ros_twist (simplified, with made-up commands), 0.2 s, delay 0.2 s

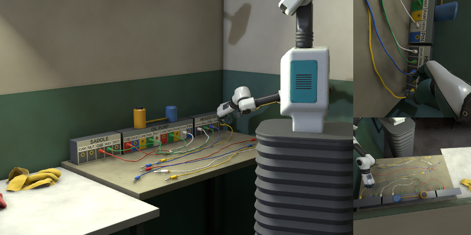R 413 -608 904, 1 -68 -74, 99 13 -10, 12, tips 15 28 125, 15 66 126, 6 44 74, -10 41 66, -21 39 60. Base. Camera -96 1880 1442, 29 -94 -20, -95 -30 -1

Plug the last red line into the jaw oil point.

twist: {linear: {x: -0.060, y: 0.019, z: -0.002}, angular: {x: -0.01, y: -0.05, z: -0.71}}
gripper: {position: 0.012}
thumb: {thumb_x: 0.000, thumb_y: 0.000, thumb_z: 0.000}
index: {index_x: 0.000, index_y: 0.000, index_z: 0.000}
middle: {middle_x: 0.000, middle_y: 0.000, middle_z: 0.000}
ring: {ring_x: 0.000, ring_y: 0.000, ring_z: 0.000}
little: {little_x: 0.000, little_y: 0.000, little_z: 0.000}
cmd_vel: {linear: {x: 0.000, y: 0.000}, angular: {z: 0.00}}
